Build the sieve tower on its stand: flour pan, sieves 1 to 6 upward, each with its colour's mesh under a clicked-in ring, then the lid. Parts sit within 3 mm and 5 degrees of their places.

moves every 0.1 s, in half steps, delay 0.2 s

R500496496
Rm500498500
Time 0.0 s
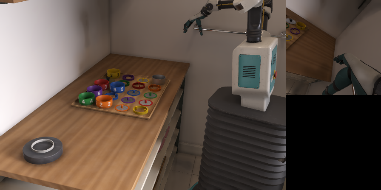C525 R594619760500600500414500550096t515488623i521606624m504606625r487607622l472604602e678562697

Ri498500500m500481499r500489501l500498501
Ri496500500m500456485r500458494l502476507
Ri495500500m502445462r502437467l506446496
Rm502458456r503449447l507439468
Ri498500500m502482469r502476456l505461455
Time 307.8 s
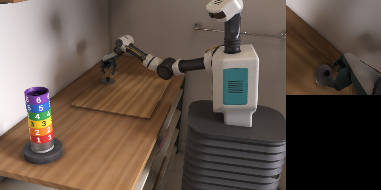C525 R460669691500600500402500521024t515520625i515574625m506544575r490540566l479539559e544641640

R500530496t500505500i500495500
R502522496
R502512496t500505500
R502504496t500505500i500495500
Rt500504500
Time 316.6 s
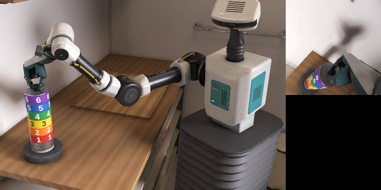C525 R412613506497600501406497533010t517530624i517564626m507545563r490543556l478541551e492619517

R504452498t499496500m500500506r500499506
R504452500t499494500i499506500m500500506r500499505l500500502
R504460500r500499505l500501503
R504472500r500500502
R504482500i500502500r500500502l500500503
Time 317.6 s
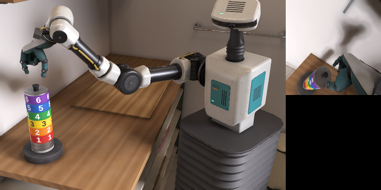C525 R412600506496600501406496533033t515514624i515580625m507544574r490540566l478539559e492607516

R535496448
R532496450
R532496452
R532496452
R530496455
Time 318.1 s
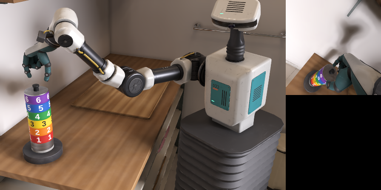C525 R419600494496600501406496533033t515514624i515580625m507544574r490540566l479539559e497607509

R527496461
R519496474
R512498485
R507498495
hold
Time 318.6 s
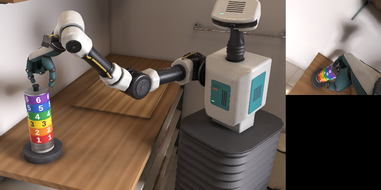C525 R425600484496600501406496533033t515514624i515580625m507544574r490540566l479539559e501607504

hold
hold
hold
hold
hold
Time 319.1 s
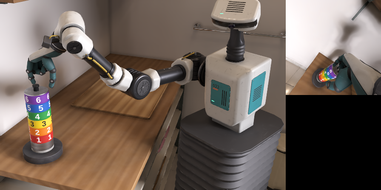C525 R425600484496600501406496533033t515514624i515580625m507544574r490540566l479539559e501607504

hold
hold
hold
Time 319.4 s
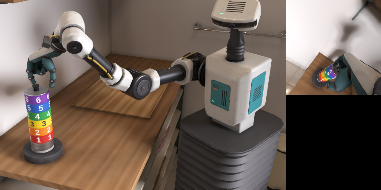C525 R425600484496600501406496533033t515514624i515580625m507544574r490540566l479539559e501607504

hold
hold
hold
hold
R504496500
done
